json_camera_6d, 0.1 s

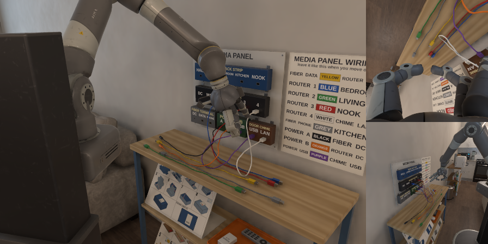R 193 36 999, 37 89 25, 26 -36 90, 16, tips 0 -20 158, 30 124 157, 0 19 160, -30 125 157. Base. Camera 582, -3 -95 -33
{"arm": {"position": [0.193, 0.036, 0.999], "rotation": [-0.890, 0.268, 0.367, 0.261, -0.360, 0.896], "gripper": 0.016, "thumb": [0.000, -0.020, 0.158], "index": [0.030, 0.124, 0.157], "middle": [0.000, 0.019, 0.160], "ring": [-0.030, 0.125, 0.157]}, "base": [0.000, 0.000, 0.000]}

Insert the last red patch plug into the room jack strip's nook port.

{"arm": {"position": [0.226, 0.064, 1.015], "rotation": [-0.844, 0.226, 0.486, 0.392, -0.356, 0.848], "gripper": 0.016, "thumb": [0.000, -0.020, 0.158], "index": [0.030, 0.124, 0.157], "middle": [0.000, 0.019, 0.160], "ring": [-0.030, 0.125, 0.157]}, "base": [0.000, 0.000, 0.000]}
